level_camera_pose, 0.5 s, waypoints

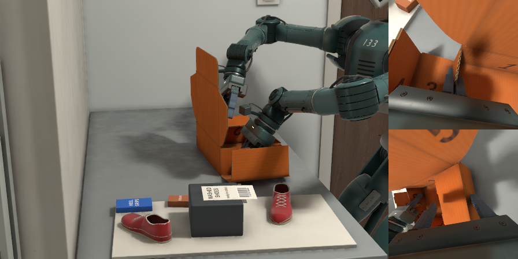R 90 504 1749, -22 84 -50, -22 46 86, 81. L 107 567 1517, -60 79 -14, -22 0 97, 2. Base. Camera 600, 0 30 96, 100 1 0
R523626687478584450478546586081 L527642629440579486478500597002 B500500500

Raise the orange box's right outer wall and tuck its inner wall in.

R523632687470594481476512596064 L526642629439578486478501597000
